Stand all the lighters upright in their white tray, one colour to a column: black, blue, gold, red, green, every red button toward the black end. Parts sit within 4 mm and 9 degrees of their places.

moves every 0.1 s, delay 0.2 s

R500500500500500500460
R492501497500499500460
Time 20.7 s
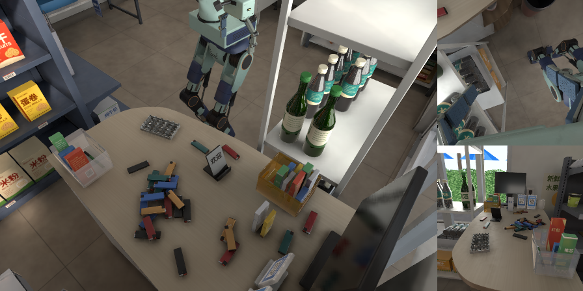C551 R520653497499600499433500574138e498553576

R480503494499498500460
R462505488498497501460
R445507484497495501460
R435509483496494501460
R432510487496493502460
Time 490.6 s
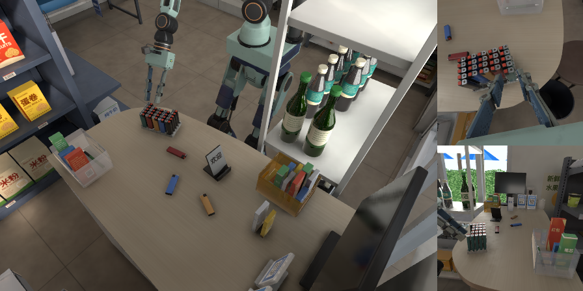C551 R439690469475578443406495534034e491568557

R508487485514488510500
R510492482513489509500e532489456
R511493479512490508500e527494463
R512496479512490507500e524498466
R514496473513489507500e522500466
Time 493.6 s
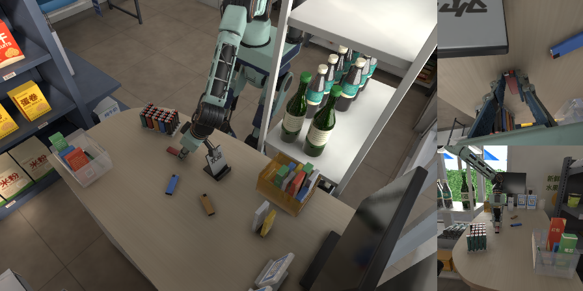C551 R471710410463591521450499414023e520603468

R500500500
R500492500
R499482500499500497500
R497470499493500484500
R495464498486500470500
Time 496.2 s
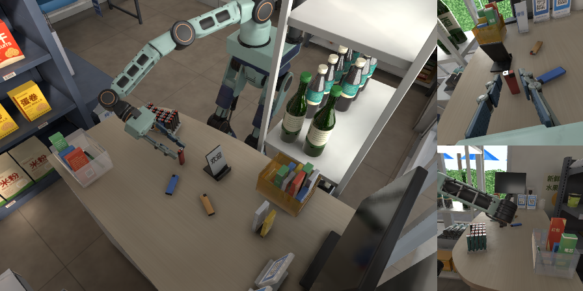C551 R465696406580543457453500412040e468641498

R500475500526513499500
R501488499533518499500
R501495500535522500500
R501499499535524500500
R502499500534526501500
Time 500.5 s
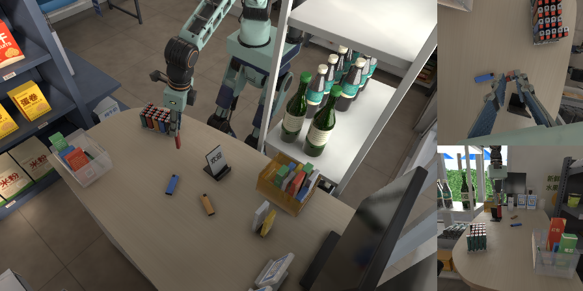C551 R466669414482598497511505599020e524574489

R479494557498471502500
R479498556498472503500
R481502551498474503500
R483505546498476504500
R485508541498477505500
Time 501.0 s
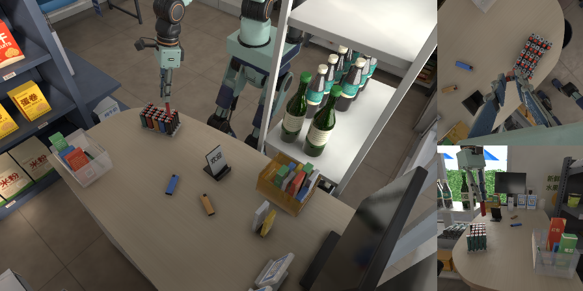C551 R455664444484597482454509589020e521559516

R487511536498478505500
R488517530498478505500
R490521524498479505500
R493527518498479506500
R494530511498480506500e481506502
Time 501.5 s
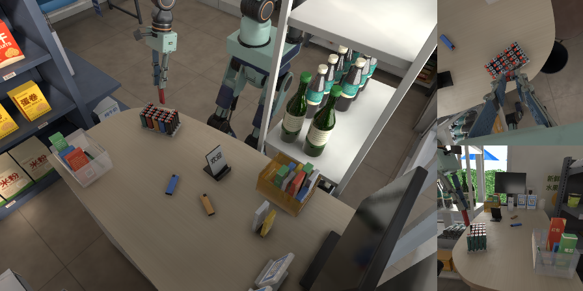C551 R448670464485594471421506561021e517556527

R493530500498485505500e478510496
R492526491499490504500
R494518489
R496509491
hold
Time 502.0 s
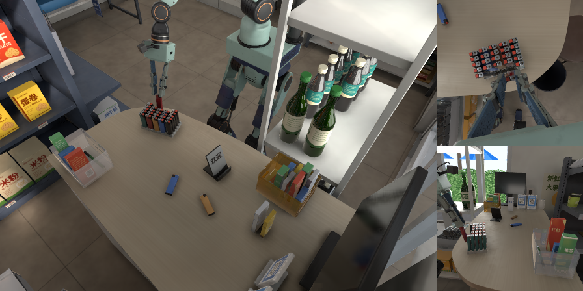C551 R444686466486592464407500537021e507561525

hold
R500500500
R500500500500499500500
hold
hold
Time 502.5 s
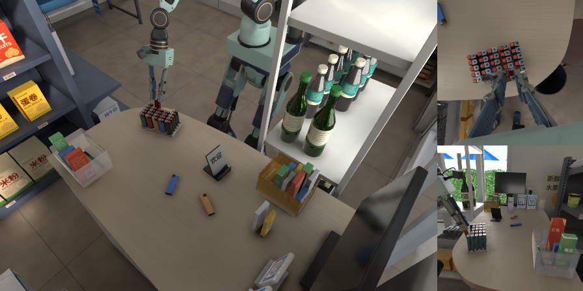C551 R443687464485592464407499536021e506562524

hold
R500501500500500501500
R500503500
R501504500500501501500
R501504501
R500503499502500499500
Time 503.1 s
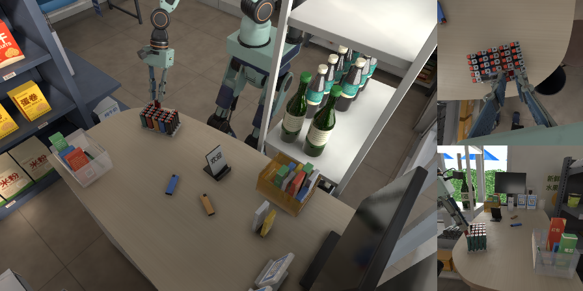C551 R443688464484592464407498536021e505562524

R499503497504500498500
R498503495506500498500
R498503496506500498500
R498503496506500498500
R498503496506500498500
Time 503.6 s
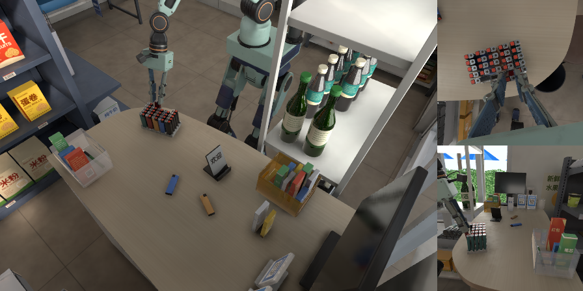C551 R443689463487595470407498536021e505564518

R498503496505500498500
R499502497504500499500
hold
hold
R500500500500500500510
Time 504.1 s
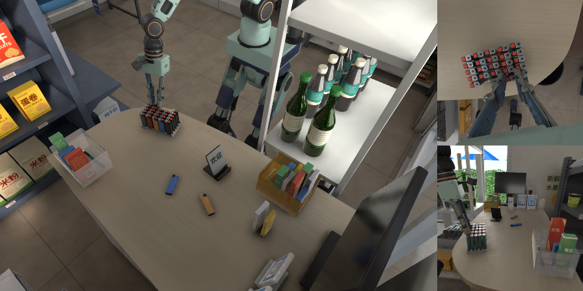C551 R442691461490597479407498536021e505567512

R500500500500500500508
hold
hold
hold
R500495500
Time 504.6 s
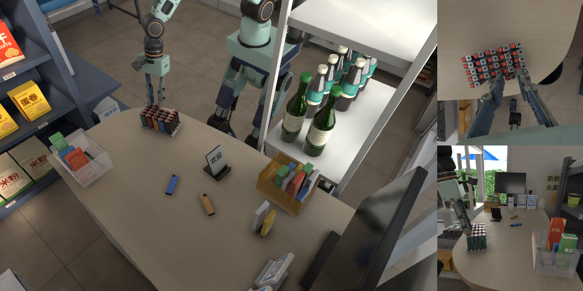C551 R442690461490597479407498536029e505567512

R500487500500500500505
R506478487499494499500
R517473467497485498500
R525479451497482498500
R529489443497484499500
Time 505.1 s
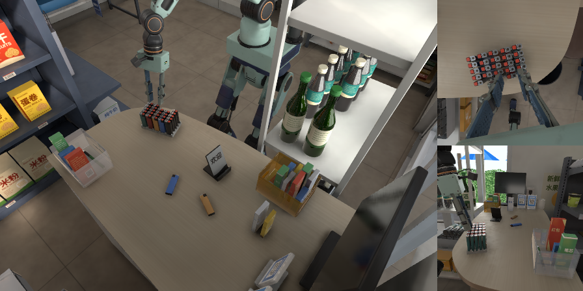C551 R444683457492597477405499530034e507565514

R531497441497487499500
R532498440497489499500
R532499440497490499500
R532500440496490499500
R532502441496490500500
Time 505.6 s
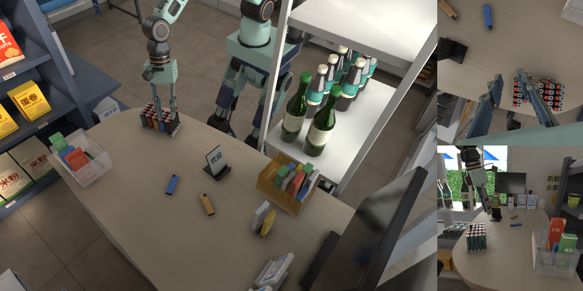C551 R460678425501596472400502503034e508571502

R531503441496491500500
R531506441496491500500
R531510441496490500500e504530467
R529518444495488500500e502535467
R527529449494487500500
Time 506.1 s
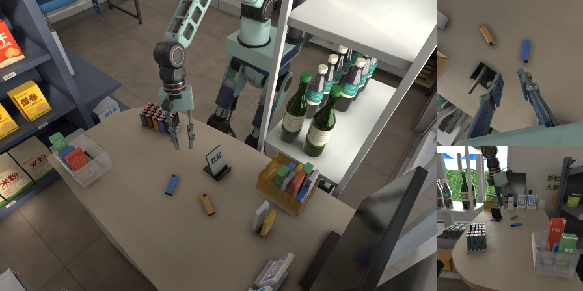C551 R477680392508594468401502484034e509584485

R520542459493487500500
R514553471493488500500
R508547483495491500500
R502528494
R499510500
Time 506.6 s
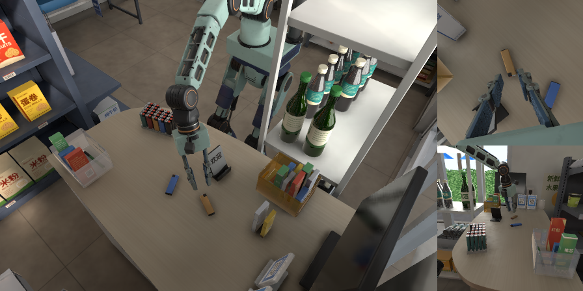C551 R489701369516591463408500461034e506607472

hold
hold
hold
R500501500
R500506499
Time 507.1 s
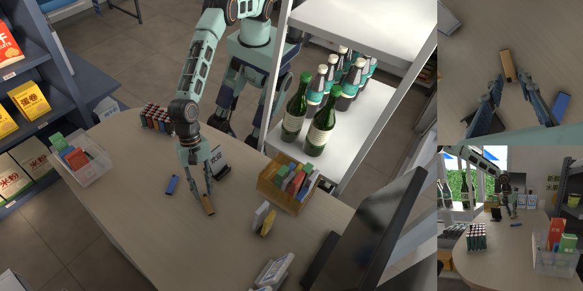C551 R489706369516591461408499460034e505608471

R500510499
R499510500
R499507500499500500480
hold
hold
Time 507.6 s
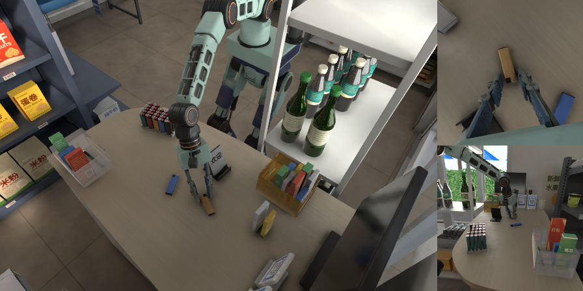C551 R489709368516591461408499460034e504611471

R501501500
hold
hold
R500499500
R500492500
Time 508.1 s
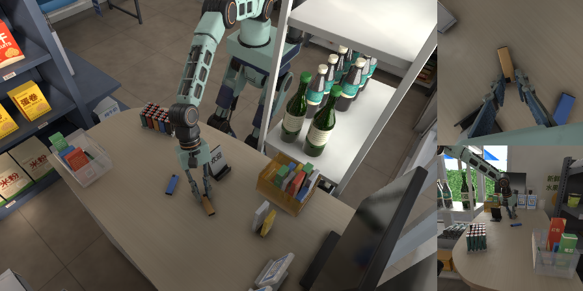C551 R489710368516590461408499460022e504611471

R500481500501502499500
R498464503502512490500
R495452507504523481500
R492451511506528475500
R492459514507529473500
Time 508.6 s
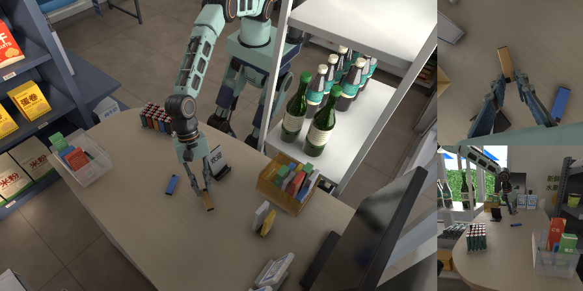C551 R488696370522589460404514477022e503604474

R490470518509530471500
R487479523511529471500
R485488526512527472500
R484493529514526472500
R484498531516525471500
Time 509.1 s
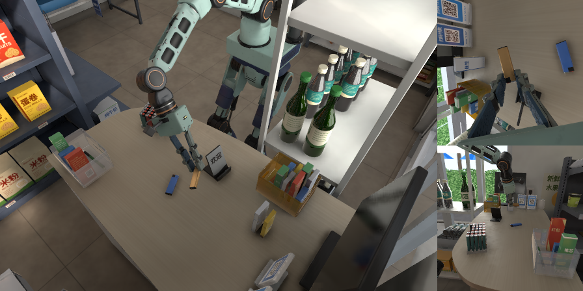C551 R482680381543579456427559534023e494599484

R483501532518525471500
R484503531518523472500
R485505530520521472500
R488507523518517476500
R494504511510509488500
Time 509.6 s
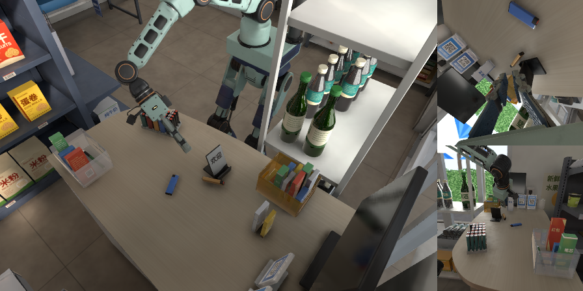C551 R474681398562564455489564576014e483603491

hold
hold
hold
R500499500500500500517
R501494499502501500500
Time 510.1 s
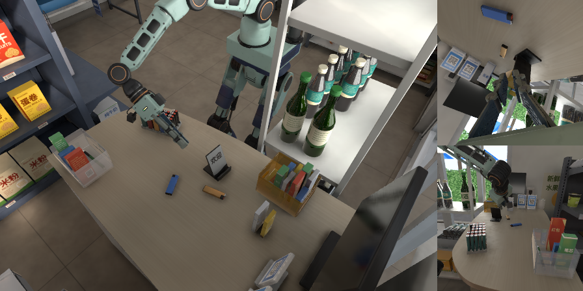C551 R472682401565561456502557582014e481605492

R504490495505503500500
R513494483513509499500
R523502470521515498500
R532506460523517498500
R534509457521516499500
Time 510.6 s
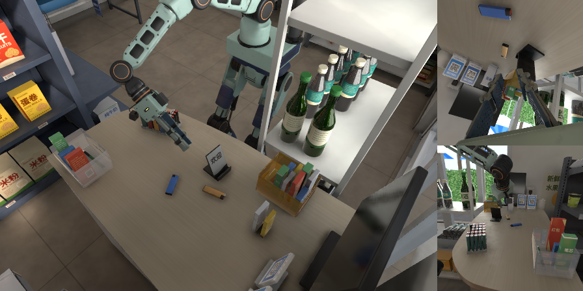C551 R478679394561568459515540590031e487604486

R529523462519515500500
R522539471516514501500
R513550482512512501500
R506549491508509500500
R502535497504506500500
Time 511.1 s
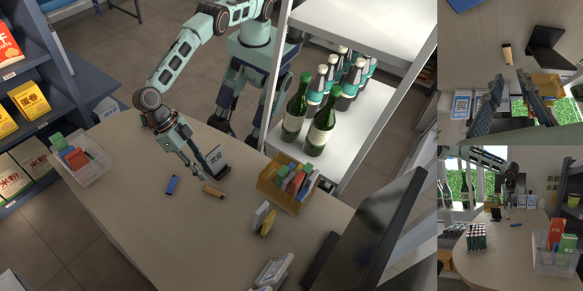C551 R491695376552580470539509591031e499620470

R500518499
hold
R499502500
hold
R500500500
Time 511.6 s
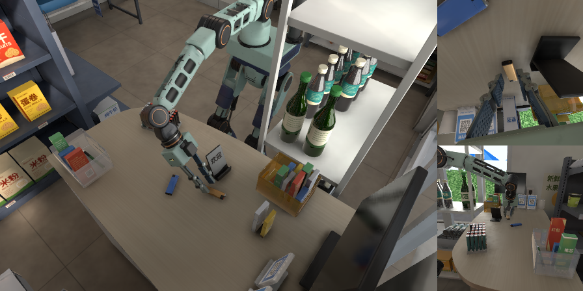C551 R492705375550581470544506589031e500625469

hold
R500502500
R501504500
R501506500
R500506500
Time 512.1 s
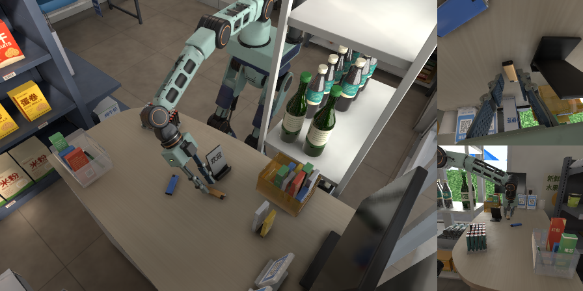C551 R492706375550581470544506589031e500625469

R500506501
R500505500
R500505500
R500506500
R500505500
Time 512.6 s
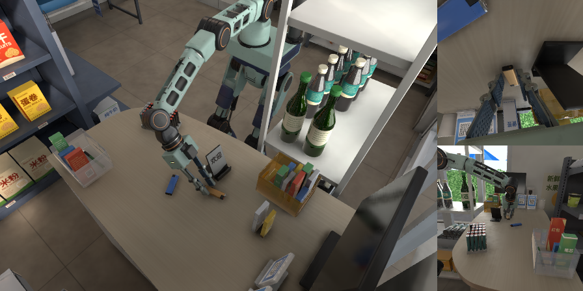C551 R492709375550581470544506589031e500627469

R500500500
hold
hold
hold
hold
hold
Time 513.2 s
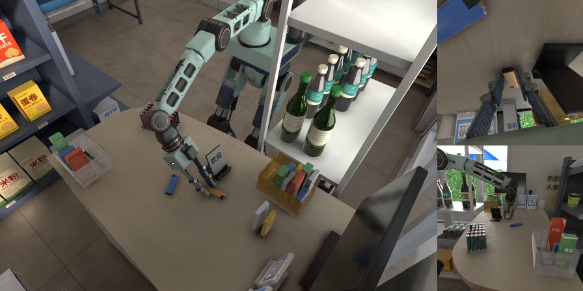C551 R492709375550581470544506589031e500627469

R500500500500500500483
hold
hold
hold
hold
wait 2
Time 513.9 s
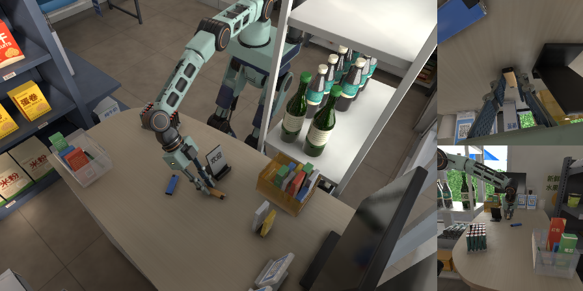C551 R492709375550581470544506589022e500627469

hold
R500492500
R500480500
R498460502500501500500
R496445505501502500500
R494436507501503500500
R492438510500504500500
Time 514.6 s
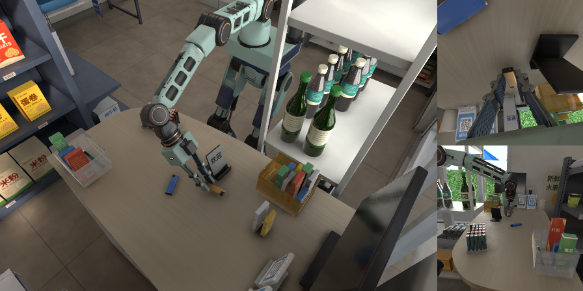C551 R491697376550581469546506589022e500616471

R484444518500504500500
R474453528501505500500
R465468537501506500500
R460484544500506500500
R458500546500506499500
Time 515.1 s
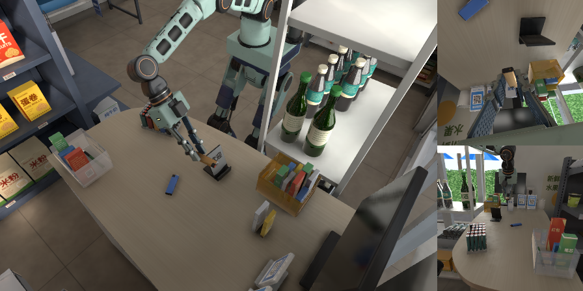C551 R482667386546581465553506584022e500594483

R460515543501506499500
R467533536501506500500
R475547528501506500500
R484557518500505500500
R491561509500503501500
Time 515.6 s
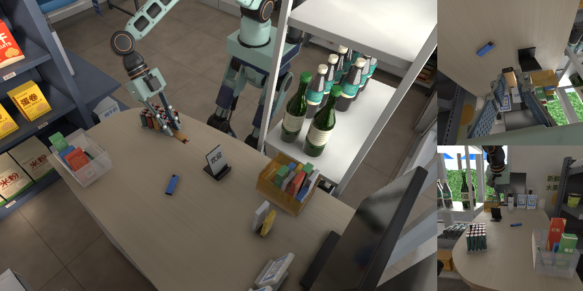C551 R462675409542581459563506577022e492589494

R494560506500503501500
R496553505500503501500e490523492
R497535503
R500517501
R500507500
